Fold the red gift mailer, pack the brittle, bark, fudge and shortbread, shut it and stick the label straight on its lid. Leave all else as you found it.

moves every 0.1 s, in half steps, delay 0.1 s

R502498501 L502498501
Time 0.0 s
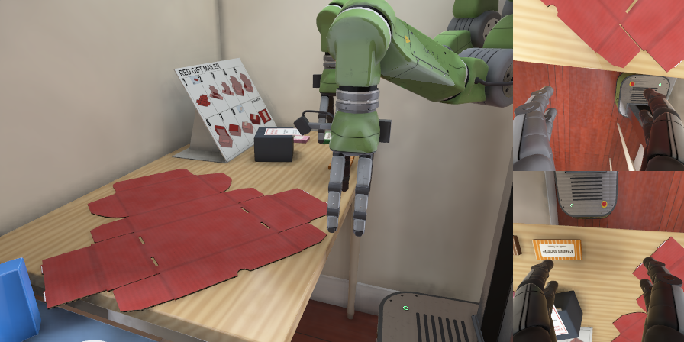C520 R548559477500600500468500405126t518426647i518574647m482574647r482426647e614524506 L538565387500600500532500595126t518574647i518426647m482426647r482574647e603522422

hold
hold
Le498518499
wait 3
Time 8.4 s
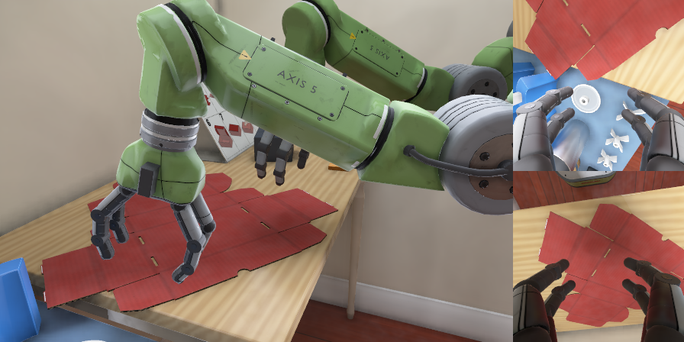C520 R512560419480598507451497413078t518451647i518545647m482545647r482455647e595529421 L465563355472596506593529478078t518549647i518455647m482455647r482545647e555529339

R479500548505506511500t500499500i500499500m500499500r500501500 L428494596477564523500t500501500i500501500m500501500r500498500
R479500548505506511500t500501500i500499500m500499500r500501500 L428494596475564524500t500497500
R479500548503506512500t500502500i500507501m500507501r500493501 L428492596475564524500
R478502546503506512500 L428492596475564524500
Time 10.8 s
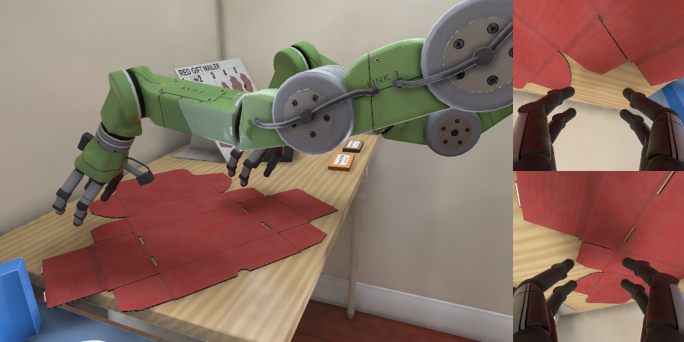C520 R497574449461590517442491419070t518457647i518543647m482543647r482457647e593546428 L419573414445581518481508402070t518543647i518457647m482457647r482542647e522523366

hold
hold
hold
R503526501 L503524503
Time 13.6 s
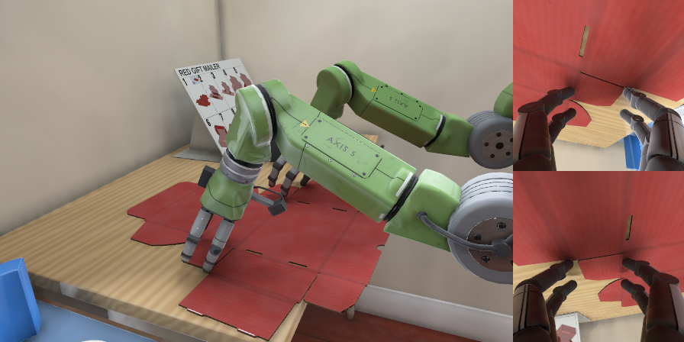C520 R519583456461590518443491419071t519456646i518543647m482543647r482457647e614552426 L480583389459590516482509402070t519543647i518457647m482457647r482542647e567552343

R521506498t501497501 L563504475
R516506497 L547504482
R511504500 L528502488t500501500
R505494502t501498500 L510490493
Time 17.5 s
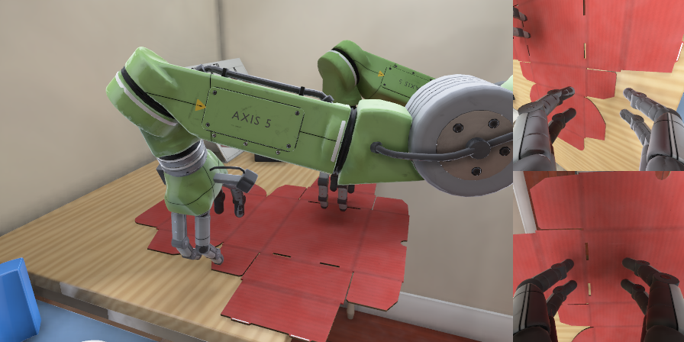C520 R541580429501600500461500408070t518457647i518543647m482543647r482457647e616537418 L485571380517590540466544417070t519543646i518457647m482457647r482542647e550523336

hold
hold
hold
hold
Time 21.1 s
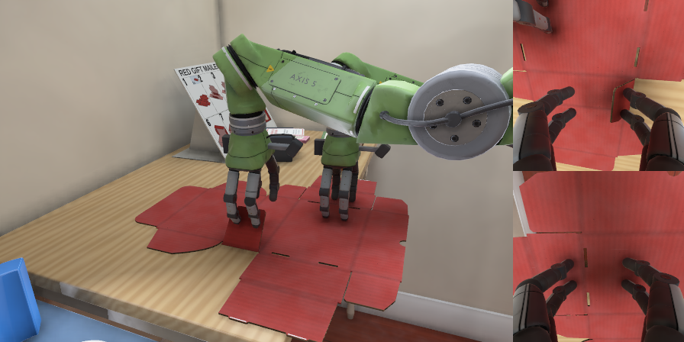C520 R543585429501600500461500408070t519457646i518543647m482543646r482457646e616539418 L500574406505599513462514409070t519543647i518457647m482457647r482543647e560523358

R504514500 L571492384518500490500
R506500500500500500500m500499501 L591506375518500490500
R503488501501500502500i500502500 L597514370516502491500
R482484510i500500499 L601524373515502489500
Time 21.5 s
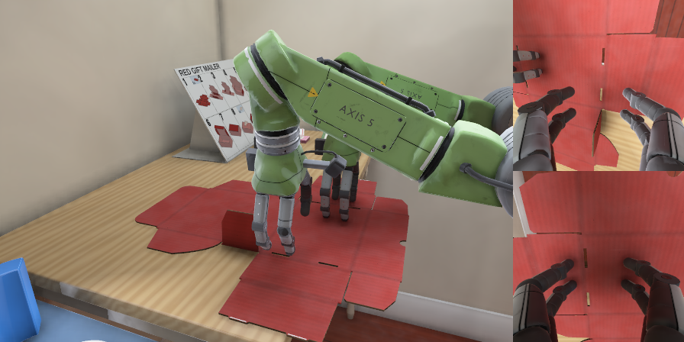C520 R543585428501600500461501408072t519457646i518545647m482543647r482457647e617539417 L515573381509596526463528411070t519543647i518457647m482457647r482543647e574535339

R462486518i500499500e478492505 L602532386515502489500e609510435
R458500518i500498500r500501499e457488511 L592546414e599510456
R459510517m500501499e463486509 L577554446502500495500
R476520510 L554554479
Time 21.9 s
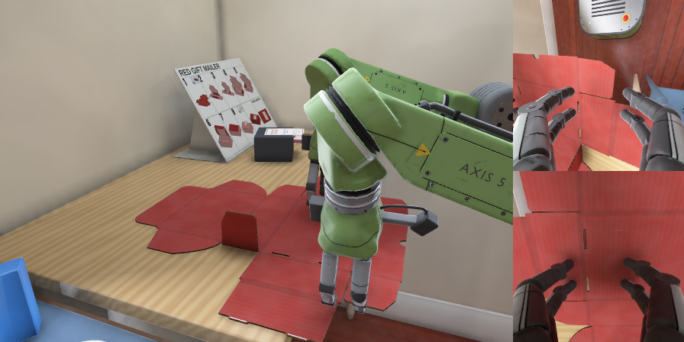C520 R535584431501600500461500408071t519457646i518544647m482542647r482457647e610537419 L535581360513593535464537414070t519543647i518457647m482457647r482543647e598540324

R492520506 L534542509
R501516502 L530524541
L531504563
R503514501500500500500m500501501r500500501 L521480554
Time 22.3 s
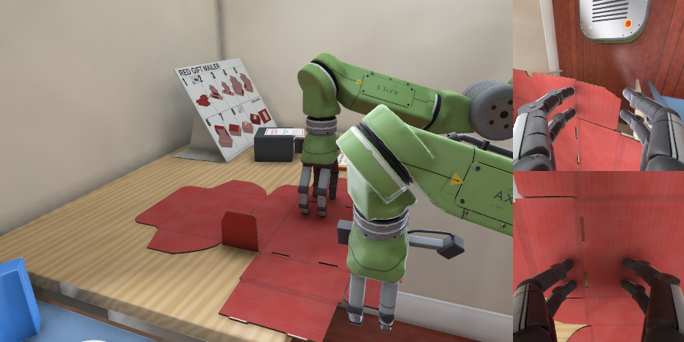C520 R533585432500600500461500408070t519457646i518543646m482543646r482457646e607536420 L543588364514593534465537414070t519543647i518457647m482457647r482543647e606544323

Rr500500501 L511458532500500500500
Ri500502501 L508448525494500502500t499498500i500502500m500502500r500498500
Ri500503501 L511448530489502505500t499492500i500510499m500510499r500489500
Ri500504501r500503501 L517454545485502506500t499485499i500519497m500519497r500480498
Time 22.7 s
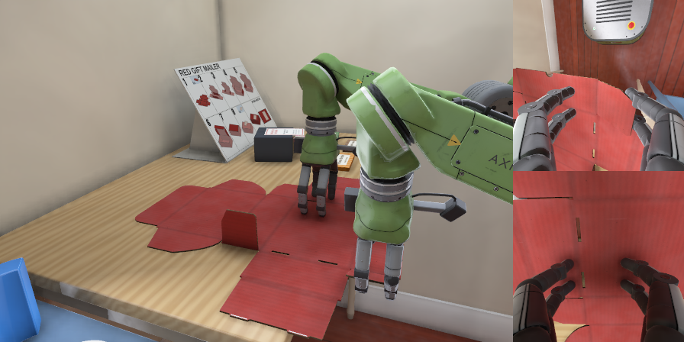C520 R532585433499600500461500408067t519457646i518540646m482542646r482455646e607537420 L545581370513594532465535413073t519547646i518457647m482457647r482545647e606541324

L522462558483502507500t500481498i500523496m500523496r500476496
Ri500505501r500504501 L525480565487500505500t500492499i500510498m500510498r500487498
L526496567491500504500t500509501i500485502m500485502r500512501
Ri500505501 L526516561491500504500i500479503m500479503r500521502
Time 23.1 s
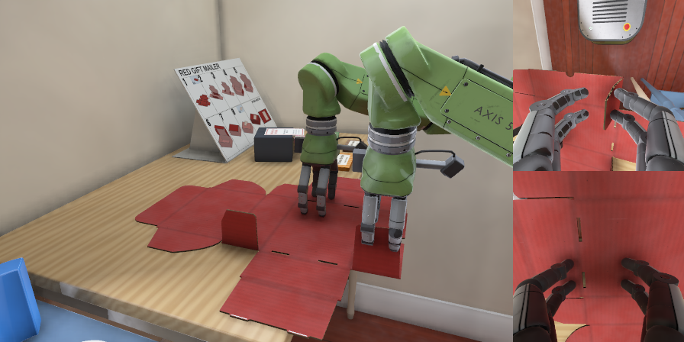C520 R532585433499600500461500408068t519457646i518541646m482543647r482456647e607537420 L550573383508598520463522410037t518530645i518477644m482477644r482526645e604537327

Rm500501500 L522532552489500505500t500510501r500521501
L515542537491500504500r500514500
Ri500506500r500504500 L512542523493502503500t500502500r500504500
L506528510r500496500
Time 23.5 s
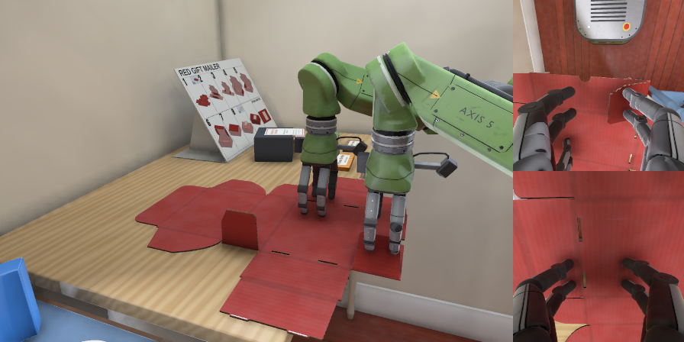C520 R532585433499600500461500408069t519457646i518542647m482543647r482456647e607537420 L554581393505599512462513408069t518543647i518457647m482457647r482549646e602539332

L501508502r500493500
Ri500506501 L494478485500498500500r500492500
R506510498r500504501 L486454467496500502500t500499500r500492500
R502490499 L479452444494500502500
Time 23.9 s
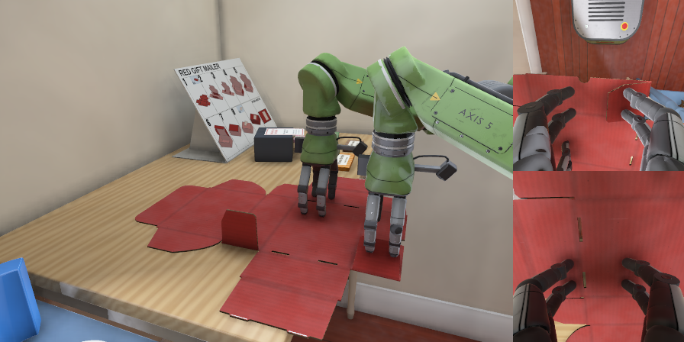C520 R533585433499600500461500408069t519457646i518542646m482544646r482457646e607537420 L554579391504599510462511408071t518544647i518457647m482457647r482544646e602539332

R496466506497500499500i500506501e496496502 L467464431493500503500r500498500e503468486
R485448537485500506500i500501500m500499500r500501500 L440490456487500505500r500501500e478474509
R478446572472500512500i500497499r500498499e474466557 L415514494485500506500
R476454593467500514500i500496499r500497499e476456571 L396528531489500505500r500502500
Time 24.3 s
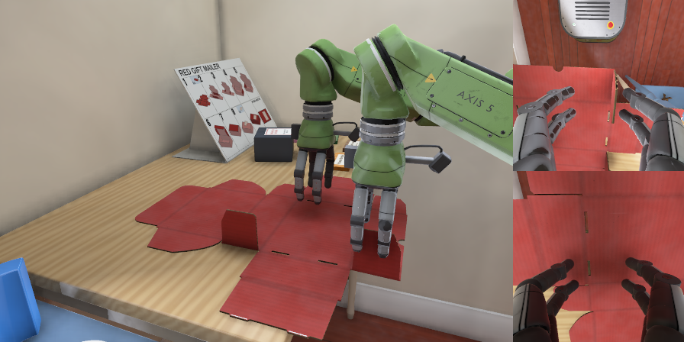C520 R530578438497600493461492408075t519457646i518547647m482544647r482460647e605535423 L543575381502600503462504408070t518543647i518457647m482457647r482541646e601533331

R473462596465500515500i500496500e472460579 L392528543e449502539
R468478594461500516500i500498500 L430514529
R466492586463500515500r500499500 L473502509
R480494552477500512500
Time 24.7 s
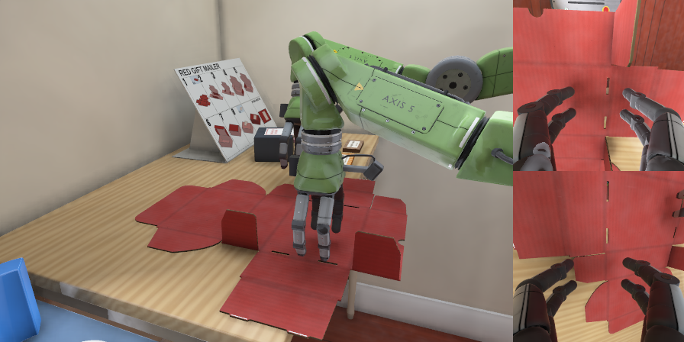C520 R523572458487593465464463414071t519457646i518543647m482543647r482457646e599526439 L525580388501600499462500408070t518543647i518457647m482457647r482543646e586532341

R496494517
R502498499
hold
hold
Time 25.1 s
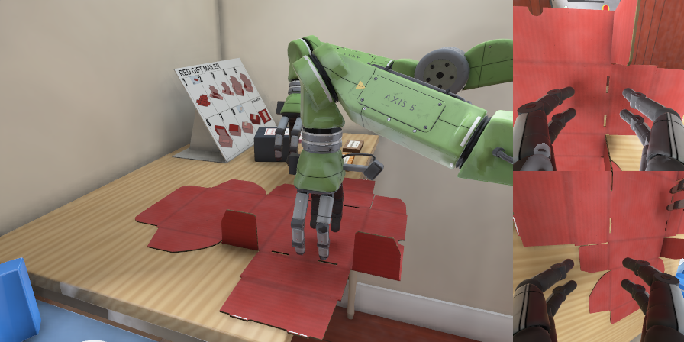C520 R521571462483590459466456417070t519457646i518543647m482543647r482457646e596523447 L525579387500600500462500408070t518543647i518457647m482457647r482543646e586532342

hold
hold
hold
R503498497e498496501 L503498497e496512502
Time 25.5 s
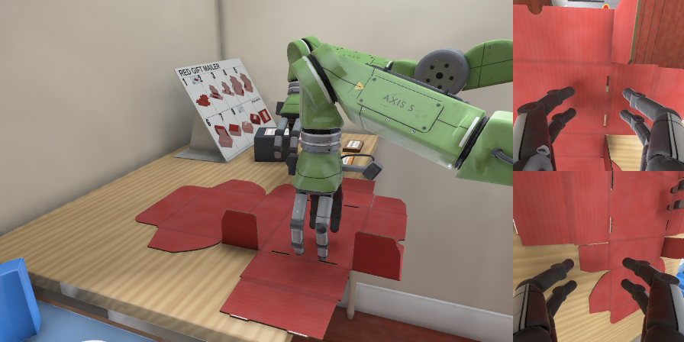C520 R521571462483590460465456417070t519457646i518543647m482543647r482457646e596523447 L525579388500600500462500408070t518543647i518457647m482457647r482543646e586532342

R502498495
L501500497
hold
hold
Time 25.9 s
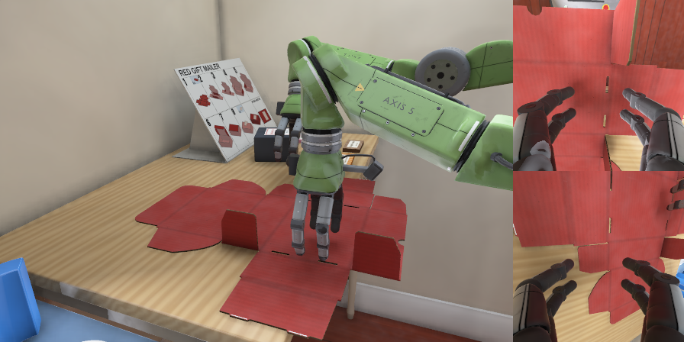C520 R521571462483590460465456417070t519457646i518543647m482543647r482457646e597523446 L525580387500600500462500408070t518543647i518457647m482457647r482543646e586533342

hold
L507518501503500507500
L510536504506500515500
L509534501508500518500
R502500499 L506522498509500522500
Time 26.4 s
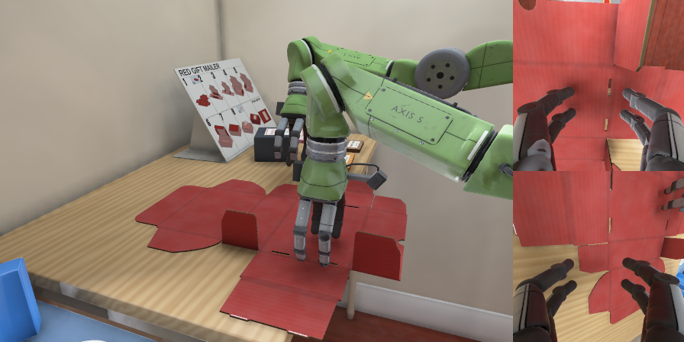C520 R521571462483590460465456417070t519457646i518543647m482543647r482457646e597523446 L526584388495600502462500408070t518543647i518457647m482457647r482543646e589537340

R501516502 L507516497510500524500
R496534506 L505516496507500523500
R494542500 L503516497504500516500
R491538484
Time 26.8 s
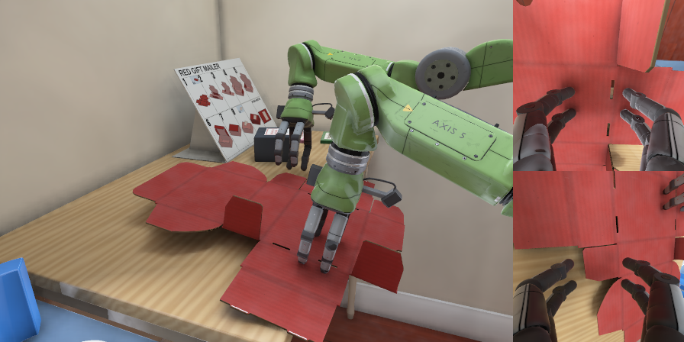C520 R521575462483590460466456417070t519457646i518543647m482543647r482457646e596523447 L527585388479597510462501408069t518543647i518457646m482457646r482543646e597543334

R481524454
R473508435 L499516498497500497500
R480500452 L496516500492500486500i500499502r500500501
L494516500487500473500
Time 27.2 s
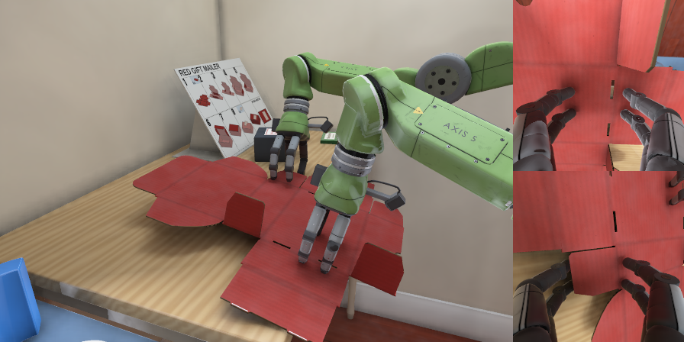C520 R518580456484590459466456417070t519457646i518543647m482543647r482457646e595526443 L527585388476597511461501408069t518543646i518458646m482457646r482543646e598544333

Rt500506500 L494516500483500466500
R498500494502502499500t500505500 L494516500483500466500i500498502
R492486482513502495500t500504500 L497516499489500479500i500498502
R488472466526500489500 Li500497502
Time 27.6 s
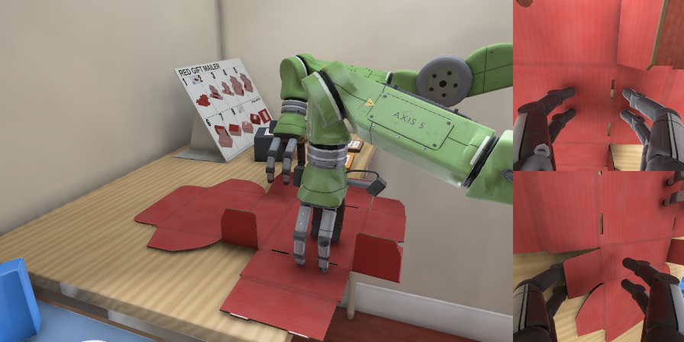C520 R516580452484590460465457417071t519456646i518543647m482543647r482457646e595526441 L526585388496600502461500408069t518543647i518458646m482457647r482543646e586536341

R481462449528500488500 Li500497501r500499501
R475464441520500492500
R473480435515500494500 Li500497501
R472498434511500495500
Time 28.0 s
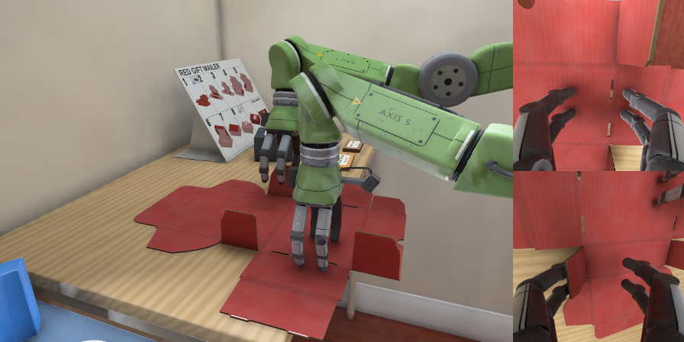C520 R512574443490597476463474411069t519458646i518543647m482543647r482457646e591524433 L526585388501600500461500408069t518543647i518458647m482456647r482543647e585535342

R474516437511500495500t500501501 Li500497500
R478530448511500495500
R486538460511500495500 Li500496500
R491538473509500496500 Lm500501501
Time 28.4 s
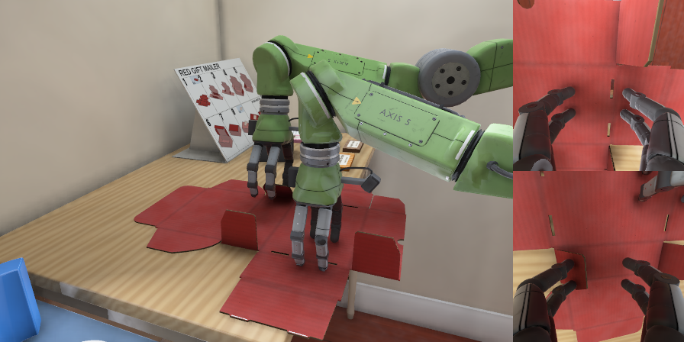C520 R508576432493598484462482409070t519457647i518543647m482543647r482457646e586522425 L526585388501600500461500408069t518543647i518458647m482456647r482543647e585535342

R496526486
R499506498t500499499 L503516497498498496500
R506480515500500500500
R516458532502500499500
